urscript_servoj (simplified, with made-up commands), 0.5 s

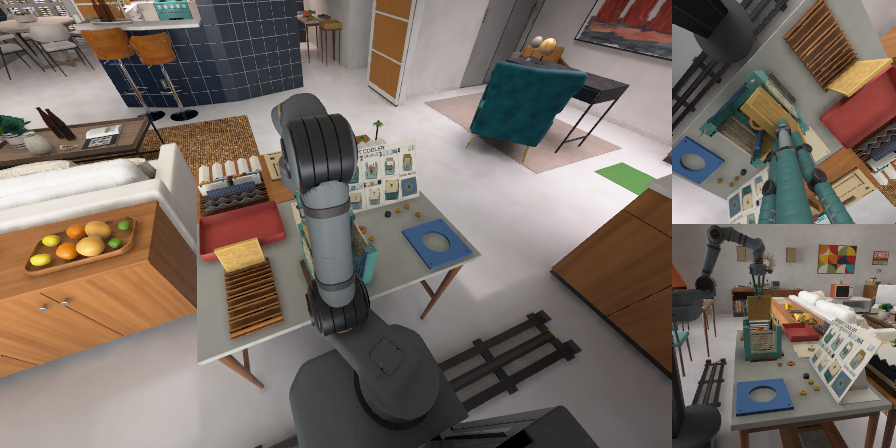R joints -22 27 10 101 -23 80 153, 521 31 345, 0 0 -100, 2 100 0, 20. Torso joints 821. Base. Camera 13 139 874, 62 -25 -74, -37 -93 0
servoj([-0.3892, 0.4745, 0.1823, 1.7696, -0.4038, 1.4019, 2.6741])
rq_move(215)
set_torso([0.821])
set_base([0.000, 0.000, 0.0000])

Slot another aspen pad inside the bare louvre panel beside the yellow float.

servoj([-0.4334, 0.5393, 0.2744, 1.9371, -0.2988, 1.0843, 2.7629])
rq_move(224)
